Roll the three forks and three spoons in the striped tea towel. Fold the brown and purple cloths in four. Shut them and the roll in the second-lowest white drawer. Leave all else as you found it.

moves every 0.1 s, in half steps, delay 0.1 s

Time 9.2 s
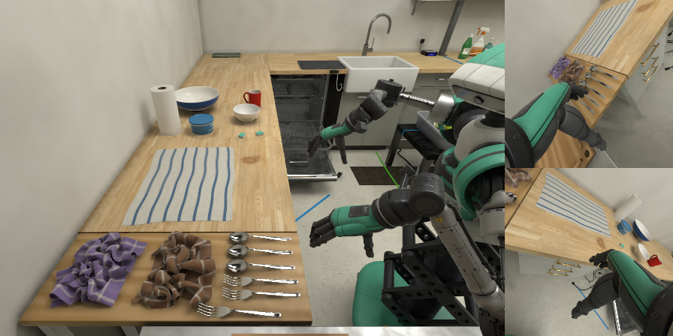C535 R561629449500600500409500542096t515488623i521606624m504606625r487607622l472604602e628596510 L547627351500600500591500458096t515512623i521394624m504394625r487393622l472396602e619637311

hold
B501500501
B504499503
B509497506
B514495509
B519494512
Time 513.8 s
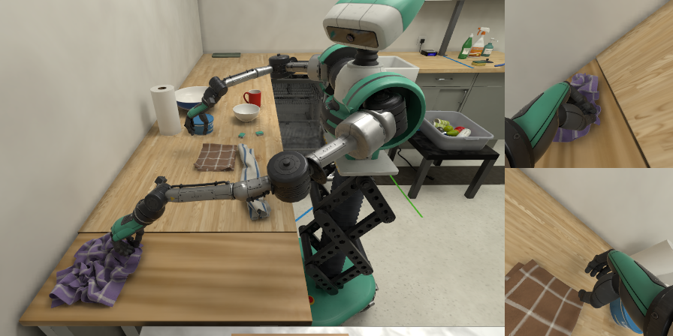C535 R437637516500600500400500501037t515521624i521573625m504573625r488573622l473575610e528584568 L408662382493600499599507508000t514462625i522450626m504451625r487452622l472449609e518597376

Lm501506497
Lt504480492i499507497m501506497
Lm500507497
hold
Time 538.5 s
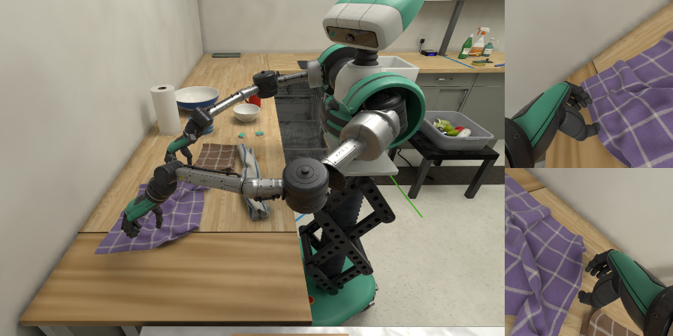C535 R426651465501600500400501502042t515518624i521575625m504576625r488576622l473578610e511591526 L420651388501600501600499509042t515482624i521424625m504424625r488424621l472422609e525594364

R498542493 L498548490
R500526497 L498528496
hold
R501500501
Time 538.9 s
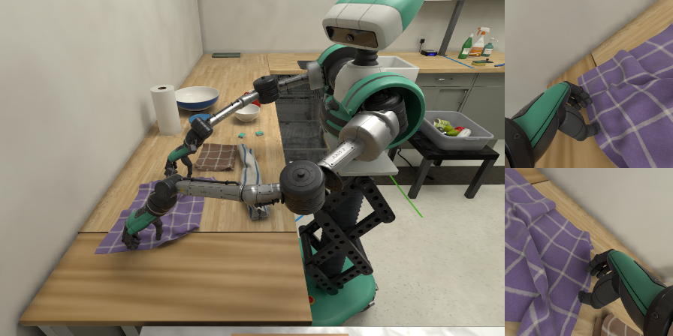C535 R426658464501600500400501502042t515518624i521575625m504576625r488576622l473578610e511594521 L419659385500600500599500510042t515482624i521424625m504424625r488424621l472422609e525597366

hold
hold
hold
R493508502 L497510500
R489514503501498499500 L496518499501498499500
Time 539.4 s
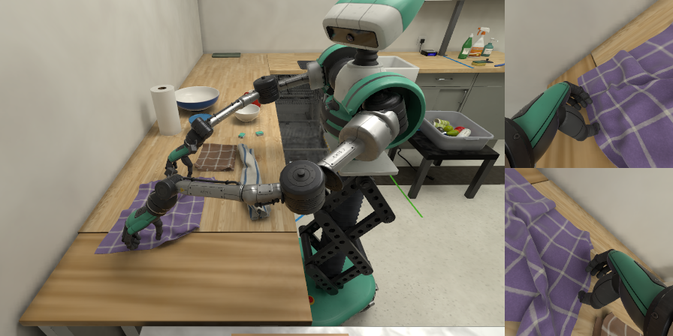C535 R426658464501600500400501502042t515518624i521575625m504576625r488576622l473578610e511595522 L419659386500600500599500510042t515482624i521424625m504424625r488424621l472422609e524597366

R492510503 L497514500
hold
hold
hold
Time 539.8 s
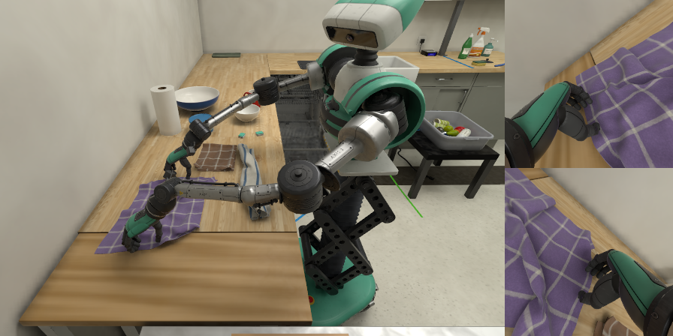C535 R424660464501600500400501501042t515518624i521575625m504576625r488576622l473578610e512595519 L418662385501600500599499511042t515482624i521424625m504424625r488424621l472422609e524598368

hold
R500500500 L500500500
R500504500 L500504500
R500506500 L500506500
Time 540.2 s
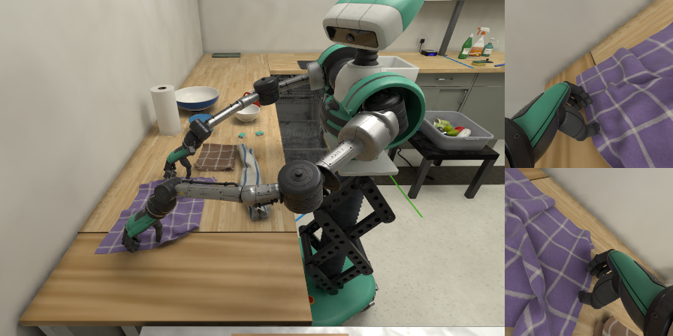C535 R424660464501600500400501501042t515518624i521575625m504576625r488576622l473578610e512595520 L418662385501600500599499511042t515482624i521424625m504424625r488424621l472422609e524598368

R500508500 L500508500
R500508500 L500508500
R501510501 L501508501
L501510501
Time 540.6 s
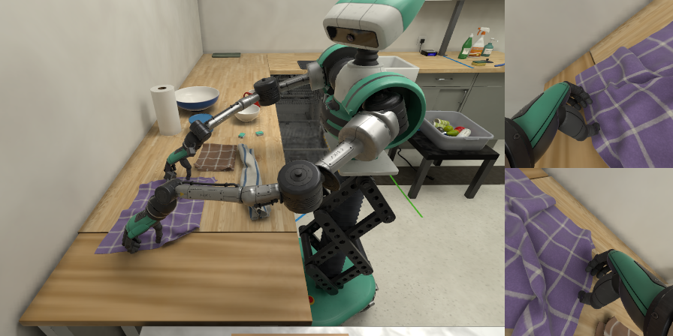C535 R424661464501600500400501501042t515518624i521575625m504575625r488576622l473578610e512596519 L418663385500600500599500511042t515482624i521425625m504425625r488424621l472422609e523599369

R500510500 Lm500500501
Ri500500501 L500512500
R500512500
Li500500501
Lt500500501
hold
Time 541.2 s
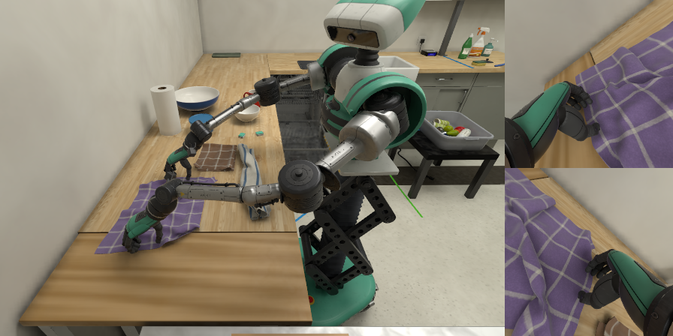C535 R424661464500600500400500501042t515518624i521575626m504575625r488576622l473578610e512596519 L418663385500600500599500511042t515482624i521425626m504425625r488424621l472422609e523599369

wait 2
Rt500502500i500497500m500498500r500497500l500499500 Lt500497500i500505500m500503501r500502500l500504500
R501512501t500505500i500495500m500495500r500495500l500497500 L500512500t500494500i500507500m500505500r500505500l500506500
Li500508500m500506500
Rt500504500i500494500m500495500r500495500l500497500 Lt500494499i500508499m500506499r500505500l500506500
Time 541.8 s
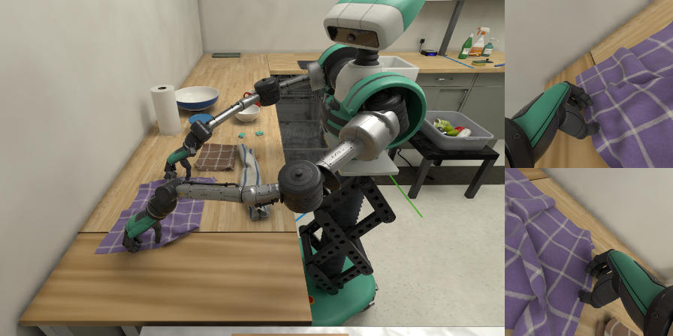C535 R424661464500600500400500501037t515521624i521574626m504572625r488572622l473576610e512596519 L418663386500600500599500511036t515479625i521430626m504428626r488427621l472426609e523599369

Rt500504500i500494500m500495500r500495500l500497500 Lt500494500i500508500m500505500r500504500l500505500
Ri500494500m500495500r500495500l500497500 Lt500494500i500507500m500505500r500504500l501505500
R503510500t500504500i500494500m500495500r500495500l500497500 Lt500495500i500506500m500504500r500504500l501505500
Rt500504500i500494500m500495500r500495500l500496500 Lt500494499i500508499m500505500r500504500l500505500
